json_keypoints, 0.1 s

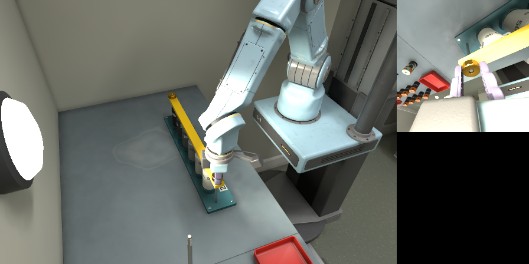R 481 238 131, 0 -1 -100, -32 -95 1, 28. Camera 710 698 736, -27 -71 -65, -94 35 0
{"arm": {"points": [481.1, 239.1, 251.1, 488.5, 260.5, 130.8, 473.2, 214.9, 131.4]}}

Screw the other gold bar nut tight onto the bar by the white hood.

{"arm": {"points": [485.8, 235.1, 250.1, 499.5, 246.7, 129.9, 470.3, 221.3, 130.3]}}
